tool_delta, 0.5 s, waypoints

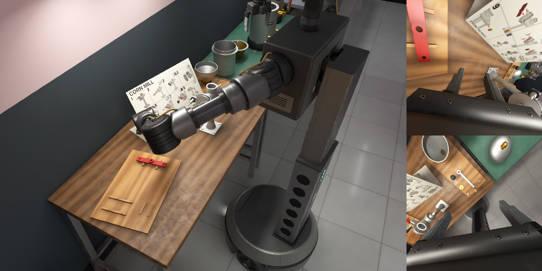R 262 712 1522, 0 100 0, 87 0 49, 110. L -164 1024 1050, 25 80 54, 27 -59 76, 45. Base. Camera 1155, 0 69 72, 100 1 0

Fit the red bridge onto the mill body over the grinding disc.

R500500500 L564401498573507493500 B500500500
